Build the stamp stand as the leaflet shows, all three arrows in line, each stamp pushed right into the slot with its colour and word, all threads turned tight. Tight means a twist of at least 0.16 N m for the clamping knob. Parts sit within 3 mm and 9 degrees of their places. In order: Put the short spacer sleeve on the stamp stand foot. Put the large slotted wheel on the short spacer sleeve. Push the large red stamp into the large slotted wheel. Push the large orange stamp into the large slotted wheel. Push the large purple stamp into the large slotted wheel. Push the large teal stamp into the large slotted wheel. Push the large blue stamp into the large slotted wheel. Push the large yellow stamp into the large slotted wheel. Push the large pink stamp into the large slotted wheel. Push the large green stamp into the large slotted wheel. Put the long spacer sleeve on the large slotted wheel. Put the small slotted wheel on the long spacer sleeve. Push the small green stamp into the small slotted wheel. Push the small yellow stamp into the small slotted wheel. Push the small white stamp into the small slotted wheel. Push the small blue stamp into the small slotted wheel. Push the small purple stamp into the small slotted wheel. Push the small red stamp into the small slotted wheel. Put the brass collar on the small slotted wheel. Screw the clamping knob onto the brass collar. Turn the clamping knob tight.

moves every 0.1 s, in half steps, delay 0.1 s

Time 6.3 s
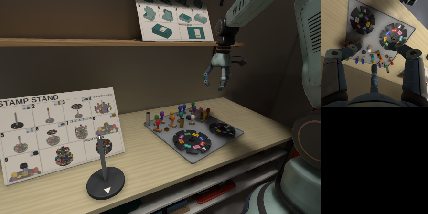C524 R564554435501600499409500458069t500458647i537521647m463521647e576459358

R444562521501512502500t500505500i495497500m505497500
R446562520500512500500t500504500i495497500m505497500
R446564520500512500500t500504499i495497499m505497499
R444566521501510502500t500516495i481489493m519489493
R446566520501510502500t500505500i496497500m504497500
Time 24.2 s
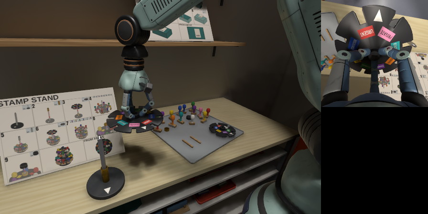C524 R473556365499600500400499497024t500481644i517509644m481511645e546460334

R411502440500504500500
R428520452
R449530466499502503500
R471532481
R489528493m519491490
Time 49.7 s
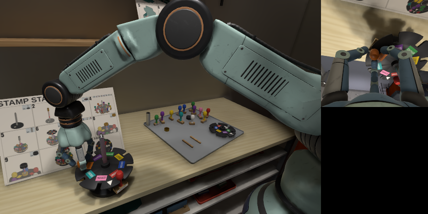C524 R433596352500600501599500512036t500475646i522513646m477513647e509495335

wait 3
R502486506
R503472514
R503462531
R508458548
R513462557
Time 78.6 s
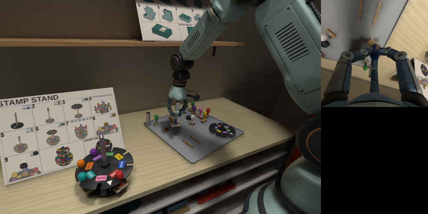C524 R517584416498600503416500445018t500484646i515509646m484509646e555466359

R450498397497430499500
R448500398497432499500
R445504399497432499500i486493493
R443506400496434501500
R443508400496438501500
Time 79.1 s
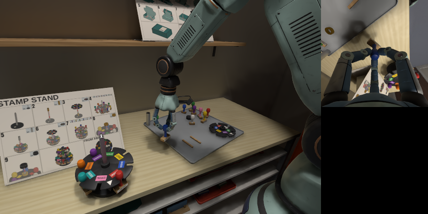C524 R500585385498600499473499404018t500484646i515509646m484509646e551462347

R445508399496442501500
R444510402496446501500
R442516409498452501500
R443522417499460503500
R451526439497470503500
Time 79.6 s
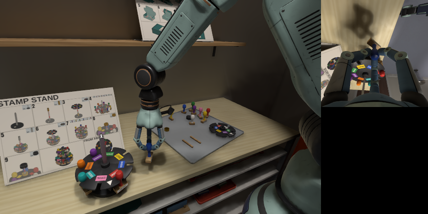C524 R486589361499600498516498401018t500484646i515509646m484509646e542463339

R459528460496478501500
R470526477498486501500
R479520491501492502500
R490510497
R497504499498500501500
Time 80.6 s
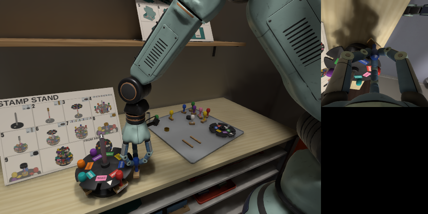C524 R478594355499600496529496404018t500484646i515509646m484509646e534468338

R478500500499496498500
R473500497
R476502498
R483504500500498500500t500508497i490494495m511494494
R492504501t500503499i497498498m504498498
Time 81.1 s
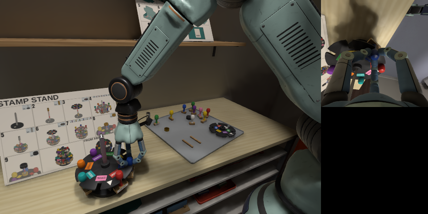C524 R473595355500600496531496405019t500484646i515509646m484509646e531471338

Rt500499500i501501500m499501500
Rt500497500i502502500m497502500
Rt500495500i504502500m496502500
Rt500493500i506503500m494503500
Rm496502500
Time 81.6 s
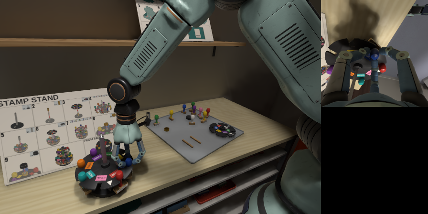C524 R472595355500600496531496405029t500478646i519511646m480512646e531471338

hold
hold
Rt500499500
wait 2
R501486504500502500500
R508470510
R522462524500506500500
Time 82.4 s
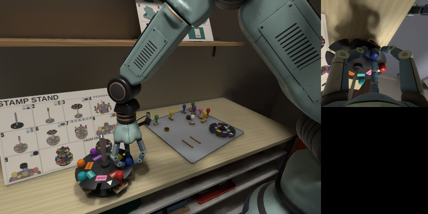C524 R473593356500600496531496405036t500474646i522513646m477513646e533469338

R537458542499510498500
R554460563499514498500
R569466581501518497500
R576474587501522497500
R577480586502524499500
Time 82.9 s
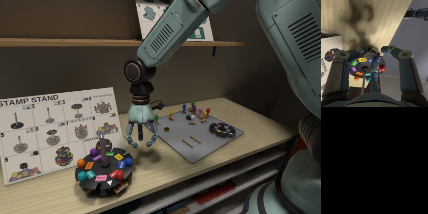C524 R486583371500600496518496402036t500474646i522513646m477513646e545463343

R579484590502526499500
R576488589501528497500
R576490589503530497500
R578490588503530497500
R579492590503530497500
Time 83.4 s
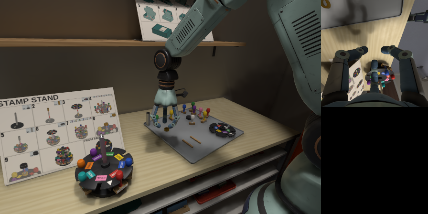C524 R508579396500600497491497400036t500474646i522513646m477513646e555461350

R578492588501530497500
R579494590501532497500
R579496590503532497500
R577502586503530497500
R576508587504530499500
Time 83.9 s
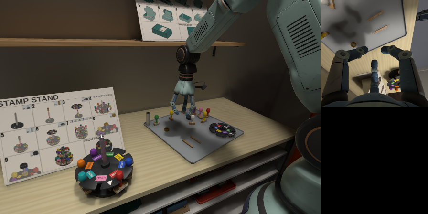C524 R530577420501600497462498407036t500474646i522513646m477513646e562464361

R577512591504530499500
R577514591501528497500
R574518588501526497500
R574522589504526499500
R574528589504524499500
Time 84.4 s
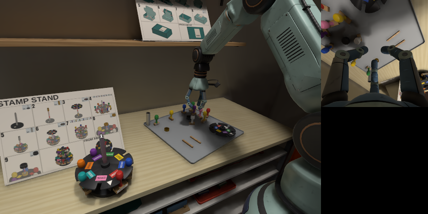C524 R553581448501600498437499422036t500474646i522513646m477513646e569474376

R570534585502520499500
R558542570502516499500
R546546555502512499500
R528542534502506499500
R513534517502504499500
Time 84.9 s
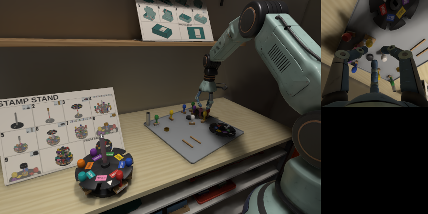C524 R568591464501600498427500432036t500474646i522513646m477513646e575488390

R502518506
R498506501502500499500
hold
R500500500
hold
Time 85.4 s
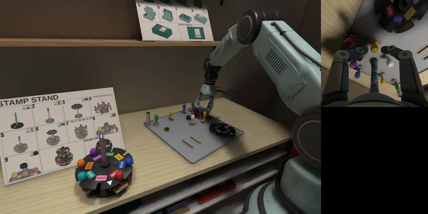C524 R569595466501600499426501432036t500474646i522513646m477513646e575489391

hold
R500514500
R500530500501500502500t500504499i496498499m504498499
R500534500t500502500i498499500m502499500
R500530500t500504499i496497499m504498499
R499518498t500499501i501501501m499501501
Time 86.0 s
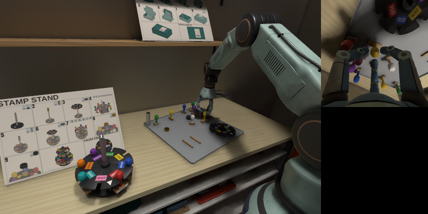C524 R569601466501600500426500432030t500477646i520512646m480512646e575492393

Rt500504499i496497499m504497499
R500500500t500499501i501501501m499500501
Rt500504501i497498501m503498501
Rt500503501
Rt500505500i496498500m504498500
Ri498499500
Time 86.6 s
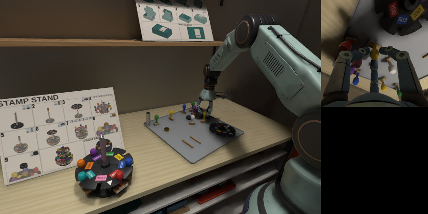C524 R568602466501600500426500432023t500481647i517510647m482510647e575493393

Rt500505498i495497497m506497497
Rt500509496i489494494m511494494
Rt500512494i485491492m515491492
hold
hold
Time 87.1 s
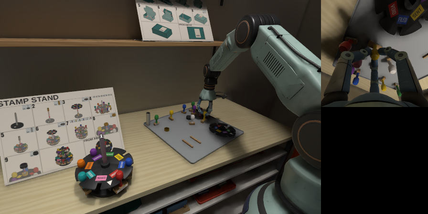C524 R568602466501600500426500432019t500483646i515509646m485509646e575493393

R497486497
R492472490
R481462477
R469462464
R463466454498494501500
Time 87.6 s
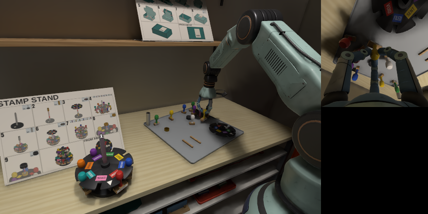C524 R565596462501600500426500432018t500483646i515509646m485509646e573486388

R457472448498486501500
R446478437500478500500
R432480423500470500500
R427484414498462501500
R425488415498458501500
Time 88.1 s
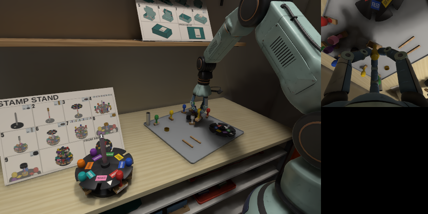C524 R550589445500600500441500419018t500483646i515509646m485509646e566474376

R422492418498454501500
R420496423499452503500
R416502425499448503500
R412506426500446500500
R411506429500448500500
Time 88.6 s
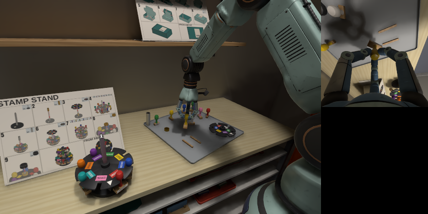C524 R528588423500600500484500401018t500483646i515509646m485509646e557468364

R411506429499446503500
R413508428499446503500
R415508427498448501500
R415506427498450501500
R415506427499452503500
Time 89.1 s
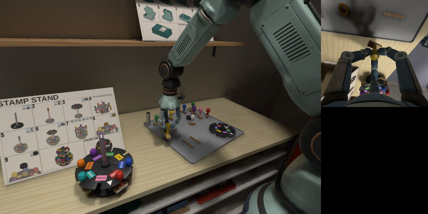C524 R504590403500600500534500406018t500483646i515509646m485509646e546468356

R414508426501454502500i486493493
R415508427501460502500
R418508430499466503500
R423508433498470501500
R439510446498478501500
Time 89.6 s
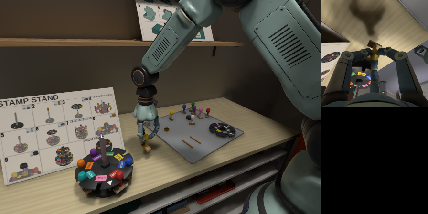C524 R480592383500600500568500426018t500484646i515509646m485509646e534472348

R452510458499486503500
R468508472
R480506480
R490504491
hold
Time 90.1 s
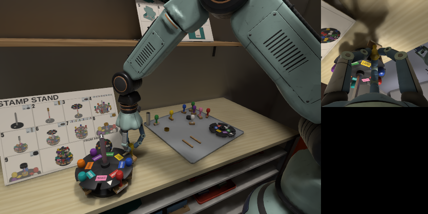C524 R470595373499600499574500433018t500484646i515509646m485509646e530475346

R500500500
hold
hold
R496500495502500499500
R489502489504500499500
R483502483
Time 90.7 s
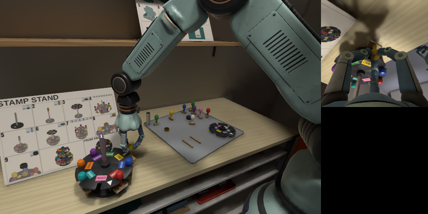C524 R469595372499600500574501433018t500484646i515509646m485509646e529475345

R482502481
R485502484499498498500
R489504487t500508496i489495495m511494495
R493502494500500500500t500503499i496498499m504498499
Rt500499500i501500500m499500500
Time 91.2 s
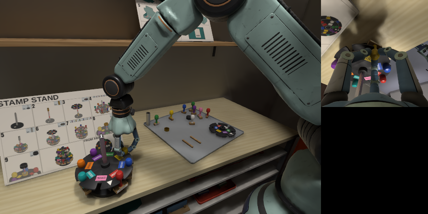C524 R465596368501600501574500433019t500483646i515509646m484509646e526477343

R500500500t500497500i503501500m497501500
Rt500495500i504502500m496502500
Rt500492500i506504500m494504500
Rt500494500i505503500m496503500
hold
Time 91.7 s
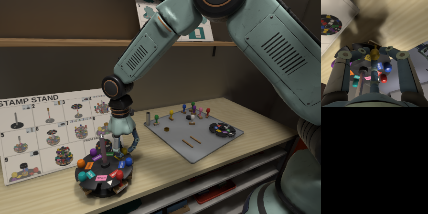C524 R465596368500600501574500433032t500476646i521512646m479512646e526477343

hold
hold
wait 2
R503486501
R507472506
R519460521
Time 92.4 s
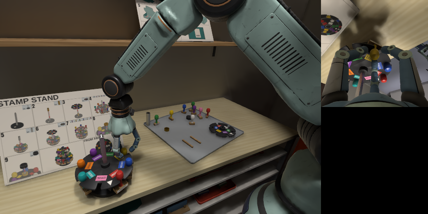C524 R466594369500600501574500433036t500474646i523513646m478513646e528475343

R531454537
R547454557
R558460570
R556474564500502500500
R548484554500506500500
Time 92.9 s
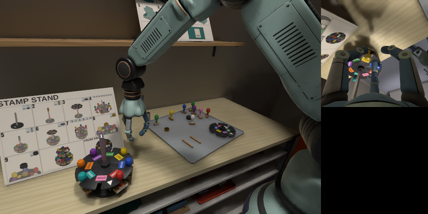C524 R477582382500600501574501433036t500474646i523513646m478513646e539468347

R553484561502514499500
R561486571502522499500
R571488580500532500500
R575490585499538498500
R577496586499542498500
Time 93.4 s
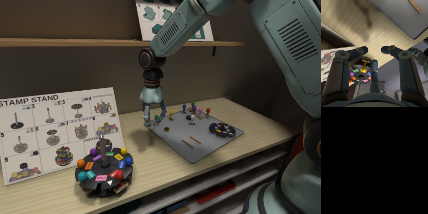C524 R494578401500600501559501419036t500474646i523513646m478513646e548466354

R577504584502546499500
R577510586502550499500
R577512584502552499500
R577516584502554499500
R575516585502554499500
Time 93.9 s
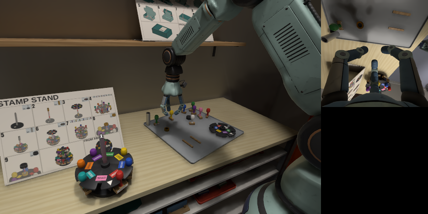C524 R516580425500600501516501401036t500474646i523513646m478513646e555470365

R574518583499554498500
R577518584499556498500
R576518582502554499500
R577518584502552499500
R575520585502548499500
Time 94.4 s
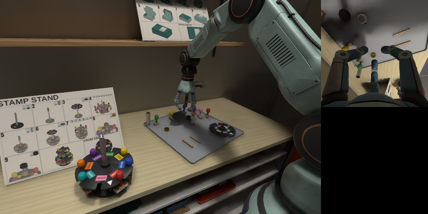C524 R537585448501600500464500407036t500474646i523513646m478513646e562479379

R575522585502546499500
R577522584502544499500
R573522581502540499500
R565522571502530499500
R552522559502522499500
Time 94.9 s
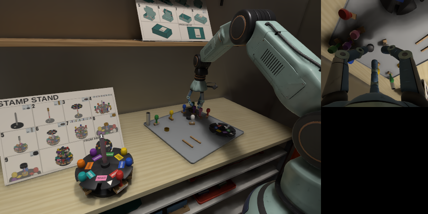C524 R558591471501600500430501429036t500474646i523513646m478513646e571495394

R537520542502516499500
R523516526502508499500
R511508513
R503502503500500500500
R500500500
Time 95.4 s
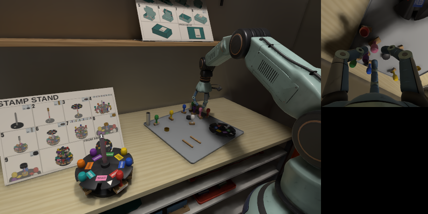C524 R565595479501600501423501436036t500474646i523513646m478513646e574502398

hold
hold
hold
R500514500500502500500i499499500m501499500
R500528500498502501500i501500500m500499500
R498534501t500503499i496497498m505497498
